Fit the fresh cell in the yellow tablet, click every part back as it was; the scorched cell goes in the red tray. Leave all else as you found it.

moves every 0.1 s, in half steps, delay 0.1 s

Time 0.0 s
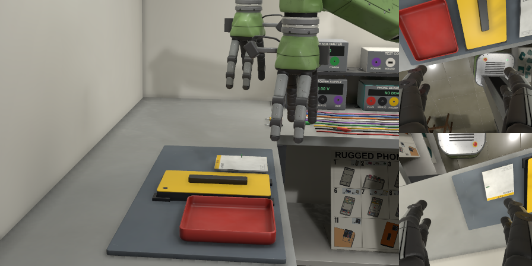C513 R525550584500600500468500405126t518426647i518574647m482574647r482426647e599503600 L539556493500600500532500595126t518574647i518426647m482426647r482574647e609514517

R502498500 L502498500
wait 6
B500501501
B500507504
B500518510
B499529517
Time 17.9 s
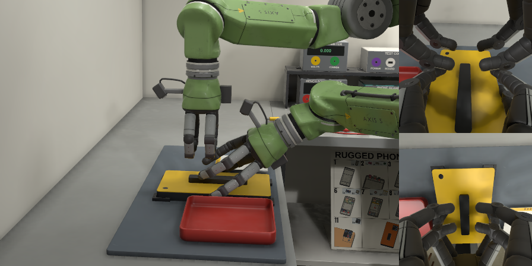C513 R500577516500600500508499600030t518477630i518523630m482523630r482477630e574511537 L505585516416554507508500600058t518543647i518469645m482430647r482566647e601536449

Lt500480493i500522489
Lt500533506i500453518m500515501r500481500
Lt500531505i500449518m500530497r500473498
Lt500531503i500448512m500529496r500475498
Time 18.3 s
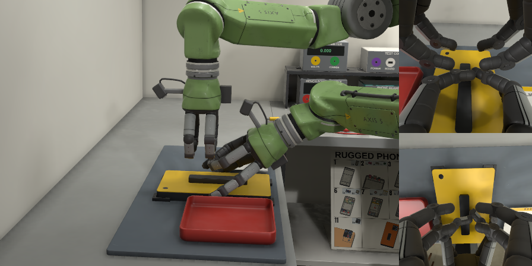C513 R500577516500600500508499600030t518477630i518523630m482523630r482477630e574511537 L505585516416554507508500600003t518520644i518501635m482431647r482566647e601536449

Lm500532497r500472499
Lm500533499r500468500
Lm500535500r500464500
Lm500538501r500461500
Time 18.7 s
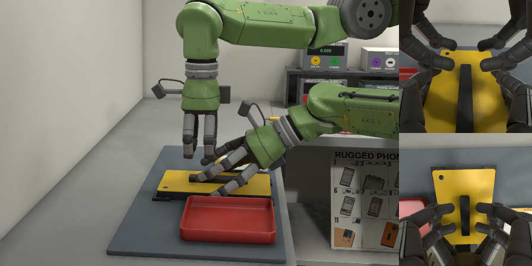C513 R500577516501600500508499600030t518477630i518523630m482523630r482477630e574511537 L504586516416554507509500600084t518551647i518450647m482432642r482568643e601536449

Lm500541501r500459500
Lt500513501i500488500
Lt500516500i500487500r500459500
L508496500t500518497i500482497
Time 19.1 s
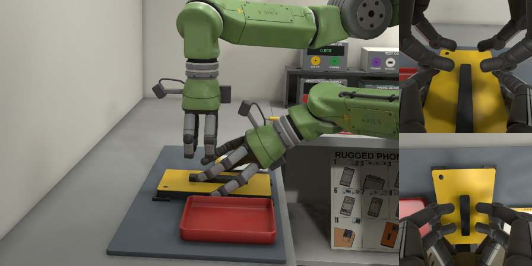C513 R500577516500600500508499600030t518477630i518523630m482523630r482477630e574511537 L504586516416554507509500600093t518555647i518446647m482432642r482567643e601536449

Lt500517495i500484496
Lt500514495i500486496
Lt500511496i500490497
Lt500510496i500492498
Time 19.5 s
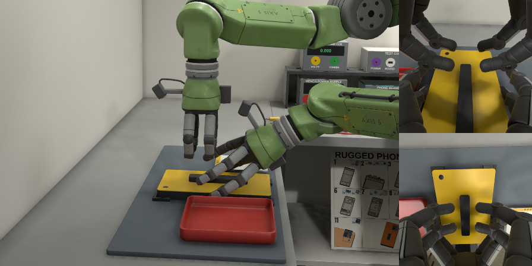C513 R500577516500600500508499600030t518477630i518523630m482523630r482477630e574511537 L504586516416554507509500600126t518578643i518426644m482432642r482567643e601536449

Lt500508496i500493498
hold
hold
R504516500 L508500500
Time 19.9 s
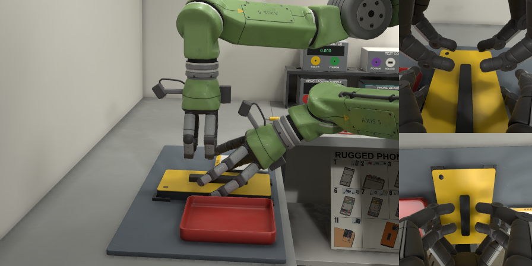C513 R500577516500600500508499600030t518477630i518523630m482523630r482477630e574511537 L504586516416554507509500600126t518589638i518416641m482432642r482567643e601536449

R504534500 L506502500
R506546500 L504504500
R504544498 L504508500
R502540500 L504510500
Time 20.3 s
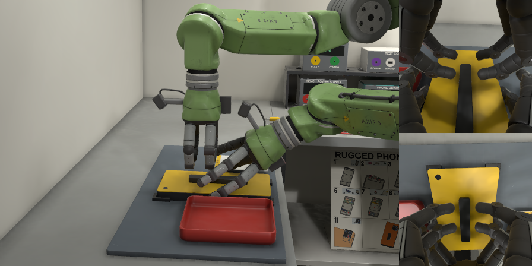C513 R500584516501600501508499600030t518477630i518523630m482523630r482477630e574514537 L504586516416554507509500600126t518589638i518416641m482432642r482567643e600536450

R500532500 L502514500
R500518502
hold
hold
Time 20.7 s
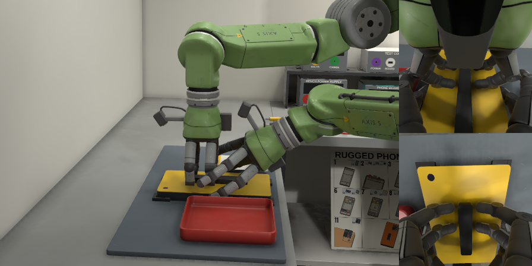C513 R500590516500600501508499600030t518477630i518523630m482523630r482477630e573515536 L504586516416554507509500600126t518589638i518416641m482431642r482566643e600536450

Rt500504500i500498500m500497500r500502500
Rt500507500i500495500m500495500r500505500
hold
R502498500i500495500m500495500r500505500
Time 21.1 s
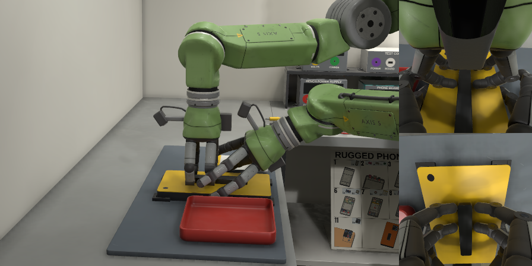C513 R500590516500600500508499600022t518482630i518520630m482520630r482480630e573515537 L504586516416554507509500600126t518589638i518416641m482431642r482566643e600536450

Rt500497500i500495500m500495500r500505500
Rt500498500i500499500m500499500r500501500
R500500502t500508495i500486492m500486492r500514492
Rt500518489i500474481m500474481r500527481
Rt500523484i500467472m500467472r500534471
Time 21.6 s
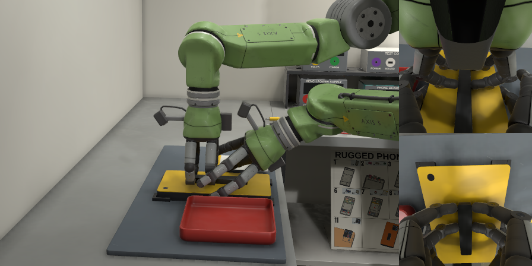C513 R501590516500600501508499600018t518482630i518516630m482516630r482483630e573515537 L504586516416554507509500600126t518589638i518416641m482431642r482566643e600536450

Ri500468473r500534472
hold
Rt500521485r500533473
hold
R500496502
R500494502
R500490502
R500486502
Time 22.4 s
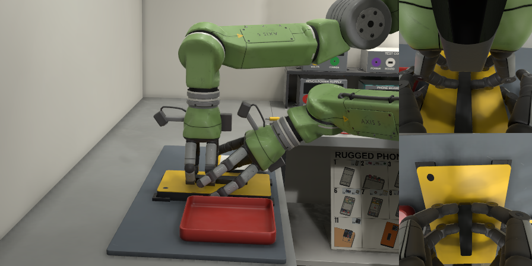C513 R501590516500600500508499600016t518483629i518516630m482516630r482483630e574515537 L504586516416554507509500600126t518589638i518416641m482431642r482566643e600536450

R500482500
R500478500
R502488500
R502490500
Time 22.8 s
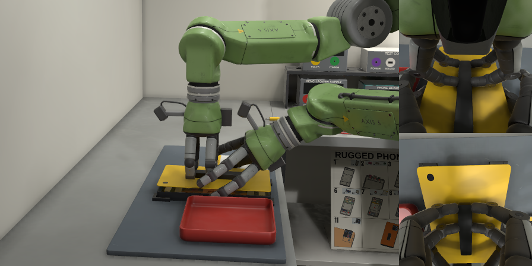C513 R500587516500600501508499600016t518483629i518516630m482516630r482483630e574515537 L504586516416554507509500600126t518589638i518416641m482431641r482566643e600536450

R502490500
hold
R500496500
R498502500r500533471
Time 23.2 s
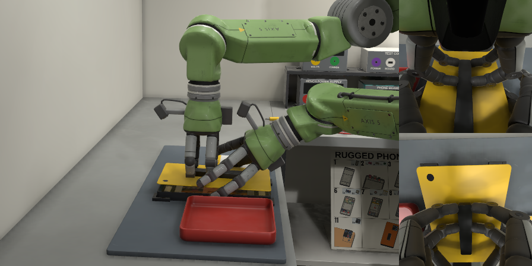C513 R500587516499600501508499600016t518483629i518516630m482516630r482483630e574515537 L504586516416554507509500600126t518589638i518416641m482430641r482566643e600536450

R494504502
R494504502
hold
hold
